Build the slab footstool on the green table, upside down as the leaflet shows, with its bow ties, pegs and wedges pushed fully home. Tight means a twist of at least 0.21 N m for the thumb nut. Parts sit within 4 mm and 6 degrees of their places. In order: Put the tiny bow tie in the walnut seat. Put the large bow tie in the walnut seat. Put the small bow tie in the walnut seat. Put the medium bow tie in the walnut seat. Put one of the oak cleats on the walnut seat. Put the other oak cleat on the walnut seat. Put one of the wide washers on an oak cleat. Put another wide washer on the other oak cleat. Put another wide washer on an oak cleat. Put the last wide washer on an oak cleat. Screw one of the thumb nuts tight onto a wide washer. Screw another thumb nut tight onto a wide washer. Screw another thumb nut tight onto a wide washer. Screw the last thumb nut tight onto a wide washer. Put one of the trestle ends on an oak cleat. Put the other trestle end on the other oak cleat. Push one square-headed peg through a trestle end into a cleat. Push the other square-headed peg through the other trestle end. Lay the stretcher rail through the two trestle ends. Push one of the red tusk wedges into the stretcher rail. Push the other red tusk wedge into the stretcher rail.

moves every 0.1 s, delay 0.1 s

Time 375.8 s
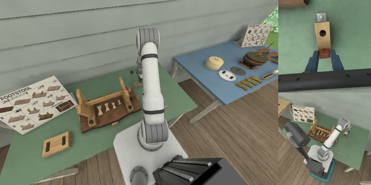C554 R504681417500600501460499592022e510549358

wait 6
R500501500
hold
hold
R500489500
R500476500
R499465499500501500500
R495462496500504500500
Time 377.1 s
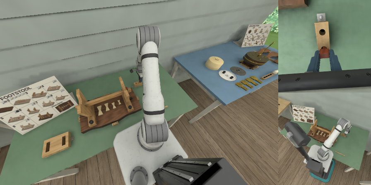C554 R504674417500600501460499592021e511544354

R479464490499513500500
R464468483499522500500
R455470479500527500500
R454471478500529500500
R455471477500529501500
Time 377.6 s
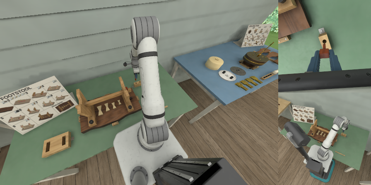C554 R488656409500600501493499600021e503533341

R455472477499530501500
R455473475499530501500
R455473473500531501500
R457474471500532501500
R457474470500532501500
